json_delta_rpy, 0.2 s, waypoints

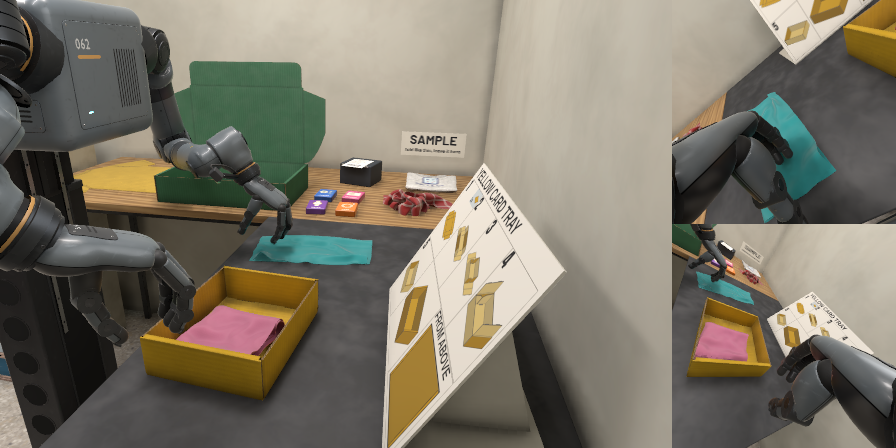R 415 -435 176, 11 11 -99, 69 71 16, 34, tips 17 21 123, 26 72 125, 6 71 125, -15 72 121. L 377 129 43, -8 -1 -100, -100 -3 8, 64, tips 11 20 118, 25 -60 125, 6 -61 125, -14 -60 121. Base. Camera 680 -813 444, -14 92 -35, 99 16 1

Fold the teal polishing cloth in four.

{"right": {"position": {"x": 0.1, "y": 2.4, "z": -0.3}, "rotation": {"roll": 1.4, "pitch": -1.4, "yaw": 2.4}, "grip": 0.36, "thumb": {"thumb_x": -0.1, "thumb_y": 0.0, "thumb_z": 0.0}, "index": {"index_x": 0.3, "index_y": 0.5, "index_z": 0.0}, "middle": {"middle_x": 0.0, "middle_y": 0.9, "middle_z": -0.1}, "ring": {"ring_x": 0.1, "ring_y": -0.9, "ring_z": 0.3}}, "left": {"position": {"x": -0.3, "y": -0.1, "z": -15.9}, "rotation": {"roll": 0.2, "pitch": 1.7, "yaw": 0.8}, "thumb": {"thumb_x": 0.1, "thumb_y": 0.0, "thumb_z": 0.2}, "index": {"index_x": 0.5, "index_y": -0.6, "index_z": 0.2}, "middle": {"middle_x": 0.0, "middle_y": -0.8, "middle_z": -0.1}, "ring": {"ring_x": 0.0, "ring_y": -0.9, "ring_z": 0.1}}}
